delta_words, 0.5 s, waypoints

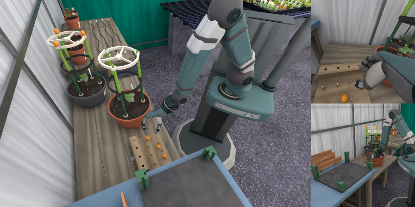R -18 679 424, -11 89 -44, -97 1 26, 38, tips 15 20 125, 24 73 126, 7 73 125. Base. Camera 813, 1 74 67, 100 -1 0

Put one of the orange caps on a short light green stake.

R left 5 down 85 away 24 tipnear 3 cw 6 tipleft 1 open 1t500501500i500499500m500501500 B500500500
